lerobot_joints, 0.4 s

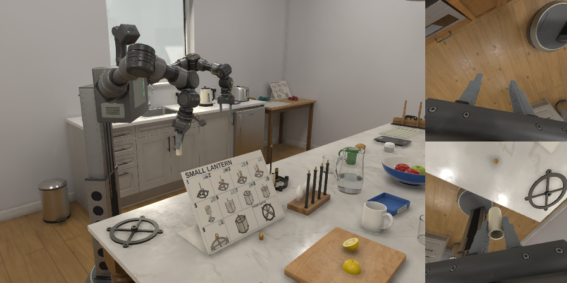R joints 124 50 -134 118 -72 25 -25, 399 -378 282, -25 2 -97, -9 -100 0, 24. L joints 109 40 -121 78 -75 18 -136, 587 406 270, 0 0 -100, -99 -13 0, 50. Torso joints 929. Base. Camera 630 -1727 683, -6 96 -27, 100 6 0
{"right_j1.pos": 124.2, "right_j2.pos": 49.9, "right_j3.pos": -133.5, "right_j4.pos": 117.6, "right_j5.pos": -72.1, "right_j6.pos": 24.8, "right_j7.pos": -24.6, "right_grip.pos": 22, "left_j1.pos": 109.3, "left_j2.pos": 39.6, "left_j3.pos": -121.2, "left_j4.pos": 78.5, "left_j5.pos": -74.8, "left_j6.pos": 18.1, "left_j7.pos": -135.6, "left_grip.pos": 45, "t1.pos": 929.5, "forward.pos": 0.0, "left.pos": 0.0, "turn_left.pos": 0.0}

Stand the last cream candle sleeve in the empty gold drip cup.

{"right_j1.pos": 124.2, "right_j2.pos": 49.9, "right_j3.pos": -133.5, "right_j4.pos": 117.6, "right_j5.pos": -72.1, "right_j6.pos": 24.7, "right_j7.pos": -24.6, "right_grip.pos": 0, "left_j1.pos": 109.3, "left_j2.pos": 39.6, "left_j3.pos": -121.1, "left_j4.pos": 78.6, "left_j5.pos": -74.7, "left_j6.pos": 18.1, "left_j7.pos": -135.5, "left_grip.pos": 45, "t1.pos": 929.5, "forward.pos": -69.7, "left.pos": -3.9, "turn_left.pos": 6.6}
